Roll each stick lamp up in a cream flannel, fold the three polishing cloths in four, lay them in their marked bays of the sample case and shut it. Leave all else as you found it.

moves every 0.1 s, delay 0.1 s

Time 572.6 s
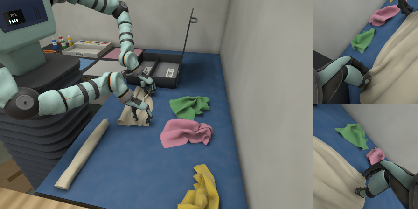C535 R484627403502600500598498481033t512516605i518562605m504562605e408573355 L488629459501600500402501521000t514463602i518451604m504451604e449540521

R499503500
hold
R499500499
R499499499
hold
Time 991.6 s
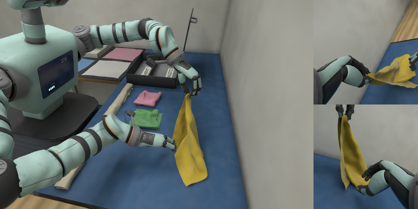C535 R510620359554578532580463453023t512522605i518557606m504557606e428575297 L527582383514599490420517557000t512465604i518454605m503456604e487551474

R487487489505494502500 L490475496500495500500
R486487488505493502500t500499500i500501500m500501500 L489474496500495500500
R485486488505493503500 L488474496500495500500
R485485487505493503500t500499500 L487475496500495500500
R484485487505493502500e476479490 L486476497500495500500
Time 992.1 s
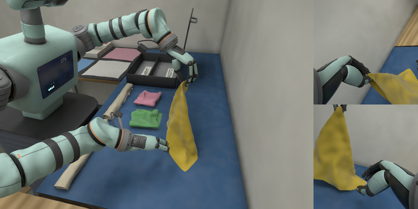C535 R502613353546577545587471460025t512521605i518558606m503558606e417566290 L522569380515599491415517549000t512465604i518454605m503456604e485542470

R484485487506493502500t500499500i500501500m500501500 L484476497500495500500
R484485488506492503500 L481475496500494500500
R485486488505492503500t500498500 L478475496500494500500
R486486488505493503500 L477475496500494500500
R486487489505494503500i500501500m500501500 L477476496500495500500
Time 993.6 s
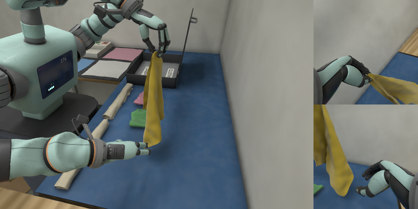C535 R487600341526569567597485479029t512519604i518560606m503560606e392545285 L500545375516598494407517531000t512465603i518454605m503456604e474519459

hold
L499498502
hold
hold
L499499502
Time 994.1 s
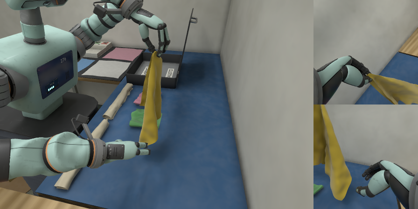C535 R487600340526569567597485479029t512519604i518560606m503560606e392545285 L500544375516598494407517531000t512465603i518454605m503456604e474519459

R499499501
R499500501e503501500 L499500502e500499499
Re504500500 Le500496499
R499499502500500500500e504499500 L499499501e500495499
Re504500500 Le500494499
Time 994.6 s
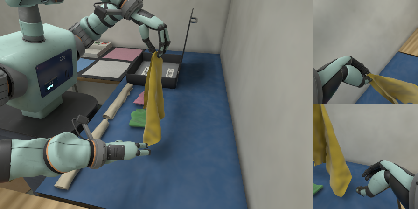C535 R487600340526569567597485479029t512519604i518560606m503560606e392545285 L500545375516598494407517531000t512465603i518454605m503456604e474518459

R499500501e504501500 Le500494499
Re504499500 Le499492500
Re503500501 Le500493500
Re503500501 Le499491500
Re502499502 Le499491499
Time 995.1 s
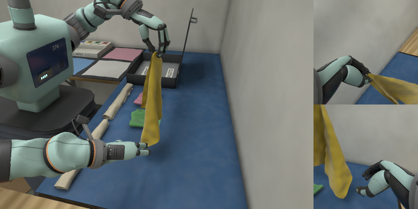C535 R487600340525569568597485479029t512519604i518560606m503560606e393544285 L500545375517598494407517531000t512465603i518454605m503456604e473513460

Re502499503 Le499492499
Re502498503 Le498490499
R499499501e502499503 L499499502e499492499
Re501499504 Le499493499
Re501498504 Le498492499
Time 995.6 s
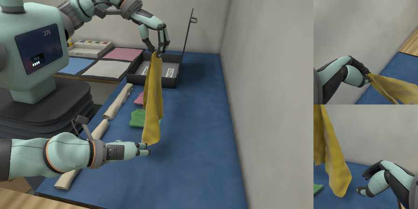C535 R486600340525569568597485479029t512519604i518560606m503560606e393543286 L500545375516598494407517531000t512465603i518454605m503456604e472507460

R499498502e501498504 L499498502e499494498
R499498502 Le500498498
hold
hold
hold
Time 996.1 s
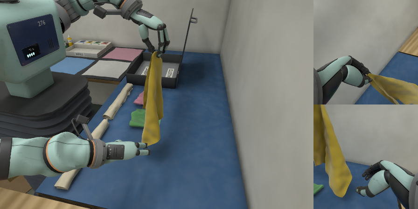C535 R486600341525569568597485479029t512519604i518560606m503560606e393542287 L500545375516599495407517531000t512465603i518454605m503456604e471504460

hold
hold
hold
hold
hold
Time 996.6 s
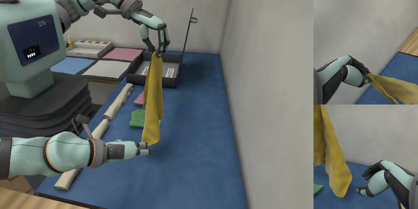C535 R486600341526569567597485479029t512519604i518560606m503560606e393542287 L500545375516598494407517531000t512465603i518454605m503456604e471503460

R495497505502503499500 L499498501
R490495509504506498500t501501500i500499500m500499500
R487493511505507498500
R485492512506508497500i500498500
R483492514507509496500t500501500
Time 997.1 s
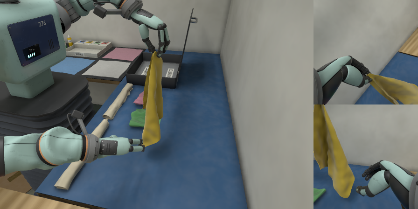C535 R483598344533565569594485469028t513519604i518559606m503559606e387548287 L500544375516598494407517531000t512465603i518454605m503456604e471503460

R482492515507510496500m500499500
R483492516507511497500t500501500
R484492516508511497500i500499500
R486492516508511496500t500501500m500499500
R488492516507511496500t500502500i500498500m500498500e486533516
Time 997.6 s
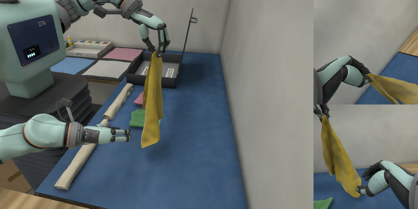C535 R474594351550553569585485449025t513520604i518558606m503558606e374565290 L500544375516598494407517531000t512465603i518454605m503456604e471504460

R492493516507511496500t500504499i500496499m500498499e491531518
R496494515507510496500t500501500i500499500m500499500e495532520
R499494514507509497500e498532522
R503495515506509497500e502531524
R505495516506509497500i500501500e506531528
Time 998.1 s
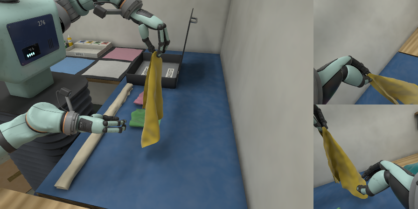C535 R472591359566540563572488432022t513522604i518556606m503557606e369583300 L500544375516598494407517531000t512465603i518454605m503456604e471503460

R506495517506509497500e508531531
R507496518506509497500e510530533
R508496519506509497500e511527535
R509495518506509497500e511524536
R509495517506508497500e508523541
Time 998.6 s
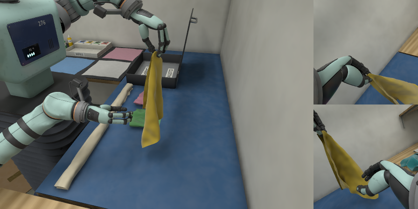C535 R477589367578529555559494419022t513522604i518557605m503557606e373599317 L500544375516598494407517531000t512465603i518454605m503456604e471503460

R508496516505507498500e504521543
R507497514504507498500
R506497512504506498500
R504498510503504498500
R502498506502502499500
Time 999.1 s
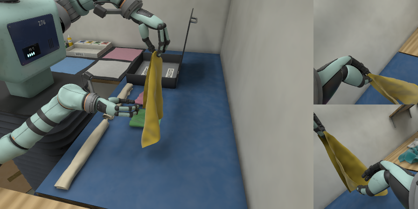C535 R482587375586521547548499412022t513522604i518557605m503557606e376608337 L500544375516598494407517531000t512465603i518454605m503456604e471503460

R500498502501501500500
R499498500
hold
Rt500501500i500499500m500499500
R503499502
R507500504
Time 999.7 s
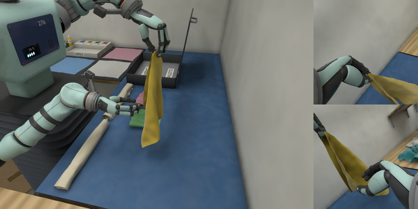C535 R482587375587521546547500412022t513522604i518557605m504557606e377609340 L500544375516598494407517531000t512465603i518454605m503456604e471503460

R509501505
R510501506i500499500m500499500
R511501506t500501500
R510502505t499500500
R509501505t500501500e511498500
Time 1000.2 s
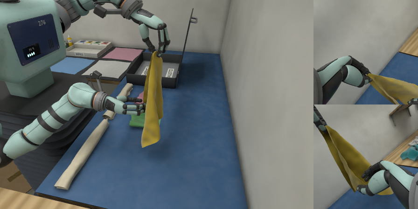C535 R488589378587521546547500411020t513523604i518555605m504555606e381609343 L500544375516598494407517531000t512465603i518454605m503456604e471503460

R507500504
Rt500501500
R500498501
hold
hold
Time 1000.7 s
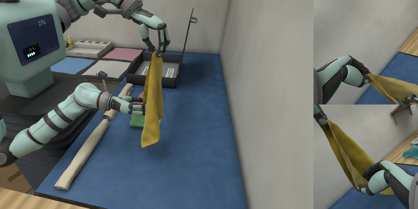C535 R491589379587521546547500412019t513524604i518555605m504555606e385609343 L500544375516598494407517531000t512465603i518454605m503456604e471503460

Rt500503500i500497500m500497500
Rt500504499i500497499m500498499
Rt500502500i500498500m500498500
Rt500503499i500498499m500498499
Rt500507498i500496499m500497499
Rt500500501i500499500m500499500
Rt500502500i500499500m500499500
Rt500497501i500501501
Rt500501500
Rt500505498i500497499m500498499
Rt500502500i500497500m500497500
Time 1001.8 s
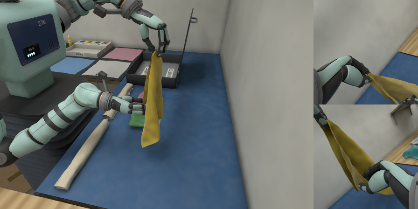C535 R491589379587521546547500412009t513529604i518551605m504551605e385609343 L500544375516598494407517531000t512465603i518454605m503456604e471503460

Rt500503499i500497499m500499500
Rt501506499i500496499m500499500
Rt500497501i500501501m500501501
Rt500501500i500499500m500499500
Rt500505498i500495499m500497499
hold
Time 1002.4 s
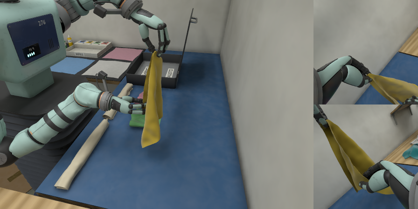C535 R491589379587521546547500412004t513532604i518548605m504549605e385609344 L500544375516598494407517531000t512465603i518454605m503456604e471503460

Rt500498502i500500501m500499501
Rt500498502i500497501m500497501
Rt500495502m500497501
Ri500494499m500495500
Rt500497500i500494498m500495500
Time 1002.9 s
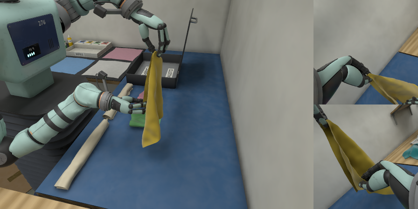C535 R491589379587521546547500412000t513532605i518544606m504545605e385609344 L500544375516598494407517531000t512465603i518454605m503456604e471503460

Rm500495500
Rt500503499i500499500m500498500
Rt501509498i499498500m500499499
Rt501515496i499495498m500498498
Rt501516494i499491496m500497497
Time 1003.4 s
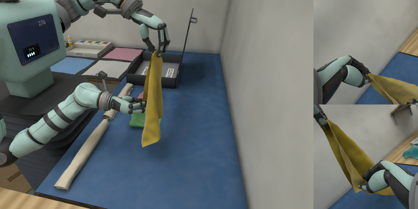C535 R491589379587521546547500412000t513530605i518541605m504541605e385609344 L500544375516598494407517531000t512465603i518454605m503456604e471503460

Ri499491496
Rt501514495
hold
hold
hold
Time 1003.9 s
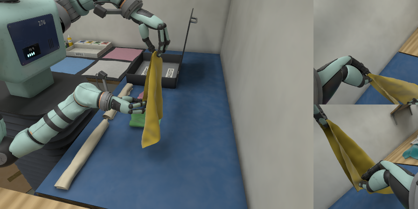C535 R491589379587521546547500412000t513533604i519541605m503541604e385609343 L500544375516598494407517531000t512465603i518454605m503456604e471503460

hold
hold
R496498496497498501500 L498499501
R493497491495497503500 L497500501
R491495488494496504500 L496500500500499500500
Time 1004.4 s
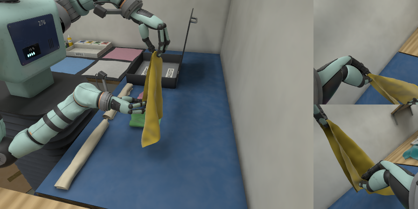C535 R490589378586522546548499412000t513533604i519541605m503541604e384608342 L500545375516598494407517531000t512465603i518454605m503456604e471503460

R490495486493495504500 L496501500
R489495484492494504500 L496501501
R489495483492494505500e497487468 L496501501501500501500
R489495484491494505500e498485467 L495502501
R489495484491494505500e497484469 L495502501
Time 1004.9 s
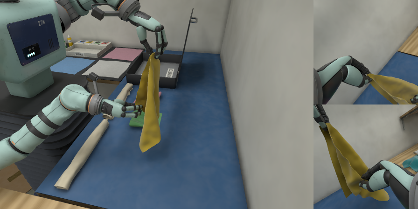C535 R485588370579535550556492418000t513533604i519542605m503541604e382604328 L498546375516599495406517530000t512465603i518454605m503456604e471503460

R490495484492494506500e497483471 L495501501
R491495485492494506500e498481472 L495501501500500501500
R492494486492495505500e498480474 L495502502
R493494487492495504500e499480476 L495502502
R493494487493495504500e499479477 L494502502
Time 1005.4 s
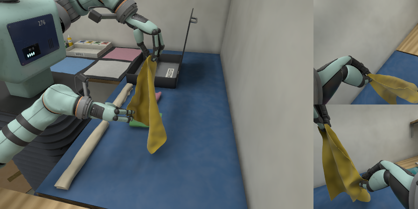C535 R480587361569551551566485426000t513534604i519542605m503541605e380594312 L496548375515599495406515530000t512465603i518454605m503456604e471503460

R494494487493495505500 L494502501
R494494488493495505500 L494501501500501501500
R494494488493495504500 L493502502
R494493489492495504500 L493502502
R495493489492495504500 L494502502
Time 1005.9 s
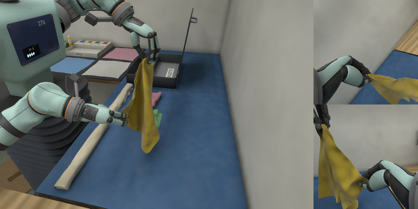C535 R476584353559563550574481435000t513534604i519542605m503541605e378582300 L493550375514599495406515531000t512465603i518454605m503456604e471503460

R495493489493495505500 L494502502500501501500
R495492490493495505500 L493502501
R495491490493495505500 L493502501
R494491490493495505500 L494502502
R494490491492495504500e499469487 L493502502
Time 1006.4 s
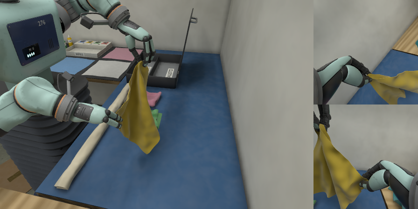C535 R474582347549575545581480446000t513534604i519542605m503542605e378568292 L490552375513599495406514532000t512465604i518454605m503456604e471504459

R495489491492494504500e499469489 L493502502500501500500
R495488492492494505500e500471491 L493502502501501501500
R495488492492495505500e500472493 L493502502
R496488492493495505500 L493503502
R496487493493495505500 L493502502500501500500
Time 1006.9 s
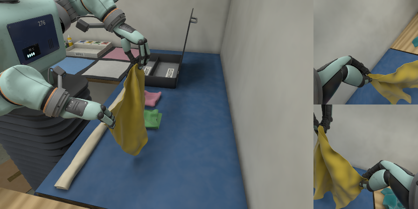C535 R471577341538585538588480457000t513534604i519542605m503542605e377552286 L487554375512599496406513533000t512465604i518454605m503456604e471503459

R495487494492495505500 L493502501
R496486494492495505500 L493502501
R497485495493494505500 L492503502500500501500
R497485496492494504500 L492503502
R496483496492494504500 L492503502
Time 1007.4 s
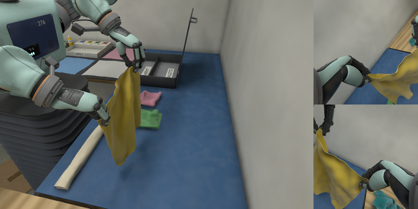C535 R469570336526592528594483469000t512534604i519542605m503542605e377539285 L483556375511599496407512534000t512465604i518454605m503456604e471503458

R496482496492494505500 L491503502
R497483497492495505500 L490503502500500501500
R498484498493496505500 L491503502
R498485499494496504500 L493502501
R498488499495496503500 L495501501
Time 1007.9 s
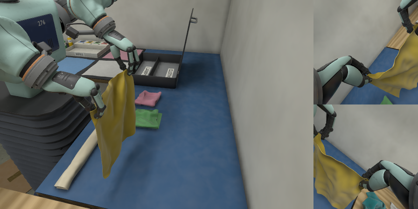C535 R467562333515597516597488481000t512535604i519542605m503542605e379531285 L478559376510599496407511534000t512465604i518454605m503456604e470503457

R498493500 L496500502
L498499502
hold
hold
hold
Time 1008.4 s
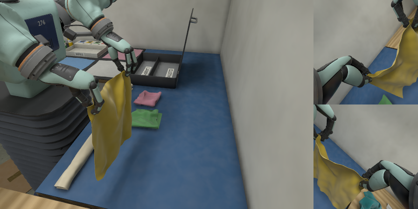C535 R466559333512598512598490485000t512535604i519542605m503542605e380529285 L477559376510599496407511534000t512465604i518454605m503456604e470503457

hold
R500499501 L500499501
hold
hold
R499498502
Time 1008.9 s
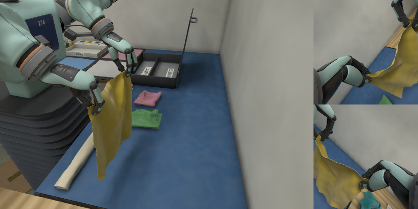C535 R467560333512598513598490485000t512535604i519542605m503542605e380529285 L477559376510599496407511534000t512465604i518454605m503456604e470503457

hold
hold
hold
hold
hold
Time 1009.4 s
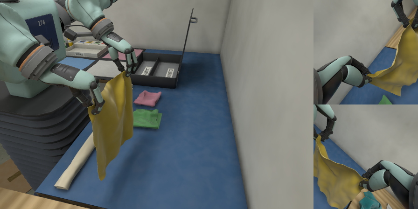C535 R467560333512598513598490485000t512535604i519542605m503542605e380529285 L477559376510599496407511534000t512465604i518454605m503456604e470503457

hold
hold
hold
hold
R496502503499500502500 L496502504501500502500
R492506505498499504500 L492506506501501503500
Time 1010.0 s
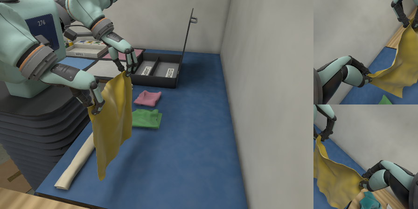C535 R467560333512598513598490485000t512535604i519542605m503542605e380529285 L477559376510599496407511534000t512465604i518454605m503456604e470503457

R490509506498498505500 L490509508501502504500
R489510506498498505500 L489511509502502505500
R487512506498498506500 L488512509502501506500
R487513506498499506500 L488513509502501506500
R489512506499499506500 L489512508502501506500
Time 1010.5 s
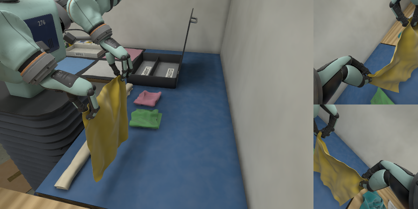C535 R461566335503600509599498488000t512535604i519542605m503542605e380530285 L472565379502600499407502536000t512465604i518454605m503456604e471505458

R490511505499499505500 L490512506502501505500
R491511504500499505500 L492512504501500505500
R492510503501500505500 L493510503501500504500
R494510502501500504500 L494510503501500503500
R496510502 L495510502501500503500
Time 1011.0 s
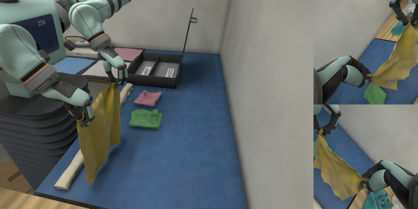C535 R456573337493599509599508489000t512535604i519542605m503542605e381531285 L467573382492600502408492537000t512465604i518454605m503456604e473509459

R499509502500500501500 L498510501
R501509501 L501510501
R503510500 L504509501
R505510500 L506509500
R507509499 L506510499
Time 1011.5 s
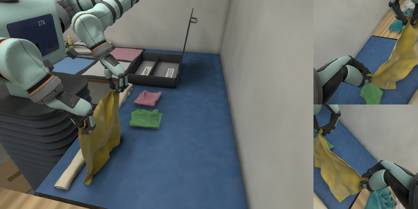C535 R456579337490599509599511490000t512535604i519542605m503542605e381535285 L467579382489599503408489537000t512465604i518455605m503456604e474513458

R508510499 L507510499
R509511499 L509511499
R511512498 L511513498
R514513497 L514514498
R517514497 L517514497
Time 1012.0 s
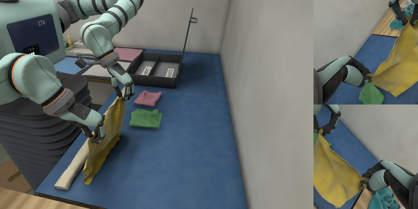C535 R461586335490599509599511490000t512535604i519542605m503542605e385541286 L472586380489599503408489537000t512465604i518455605m503456604e475520458

R518515497 L519515496
R519515496 L520516496
R519515496 L519515496
R519514496 L518514497
R518514496 L518514497
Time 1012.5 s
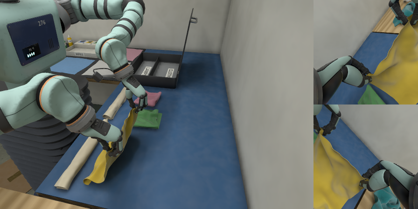C535 R472596333490599510599511490000t512535604i519542605m503542605e391550288 L483595378489599504408489537000t512465604i518455605m503456604e476529457

R517514497 L518514496
R517514497 L517515496
R517515496 L517515497
R517514496 L517515497
R517513497 L517514497
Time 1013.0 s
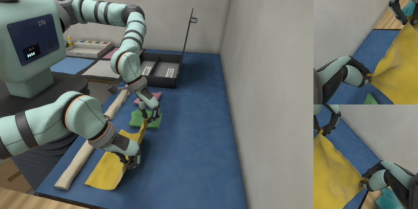C535 R482605330490599509599511490000t512535604i519542605m503542605e398557292 L493604375489599503408489537000t512465604i518455605m503456604e475537455

R517513497 L516512497
R516512497 L516511497
R517510497 L516510496
R517509496 L517510496
R518509496 L518510497
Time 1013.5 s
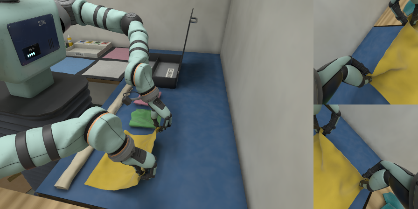C535 R492612328490599509599511490000t512535604i519542605m503542605e404562297 L503612373489599503408489537000t512465604i518455605m503456604e473544451

R518508497 L518508497
R517507497 L517507497
R515507497 L516507497
R513505497 L513506497
R510503499 L509504498
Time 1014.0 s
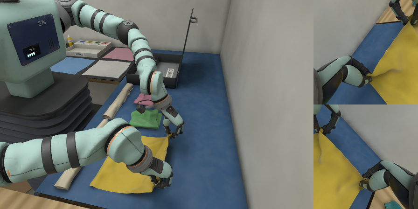C535 R502618325490599509599511490000t512535604i519542605m503542605e412565303 L513618370489599503408488537000t512465604i518455605m503456604e469549444

R505501500 L505501500
hold
hold
hold
hold
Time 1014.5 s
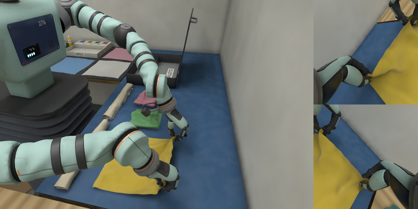C535 R505619324490599509599511490000t512535604i519542605m503542605e414566305 L516619369489599503408489537000t512465604i518455605m503456604e467551441

hold
R492491502499500498500 L492490503499500498500
R484482504499500497500 L485482505499500497500
R478477505499500496500 L479477506498500496500
R475476506499500495500 L477475506498500495500
R474479506499500495500 L476478506499500495500
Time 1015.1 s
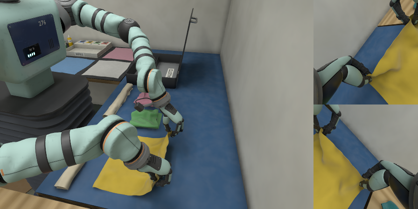C535 R500614325495600508599506489000t512535604i519542605m503542605e408564300 L511614370494600501407494537000t512465604i518455605m503456604e472546448

R475483505499500496500 L477483506499500496500e505485510
R478488505500500496500 L478488506499500496500
R479492505500500496500 L479492505499500496500
R479495505499500496500 L479495505499500496500
R480495505499500496500 L479495505499500496500
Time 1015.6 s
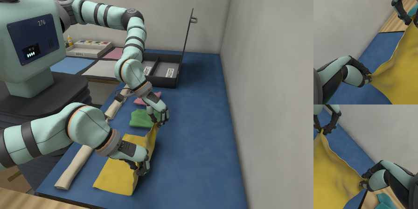C535 R487606328504600506599496489000t512535604i519542605m503542605e396561293 L500606373504600499407504537000t512465604i518455605m503456604e475540454

R481496505499500496500 L480496505499500496500
R482498505499500496500 L482498505499500496500
R484502504499500496500 L484502504499500496500
R485506503499500496500 L485506503499500496500
R486510502499500496500 L486510503499500496500
